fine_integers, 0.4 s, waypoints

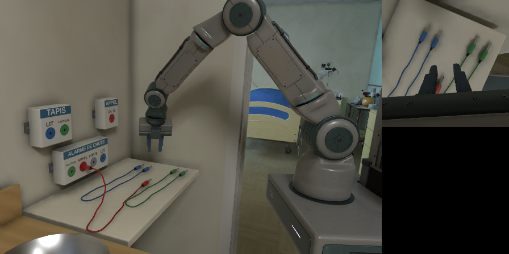R 549 -262 122, 6 -42 -91, -99 -14 0, 28. Base. Camera 436 711 408, -2 -98 -20, -100 1 5
54870,-26239,12201,21317,-18441,4787,2812,0,0,0

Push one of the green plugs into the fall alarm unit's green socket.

49585,-31005,9216,17082,-21860,3786,2812,14,0,-2
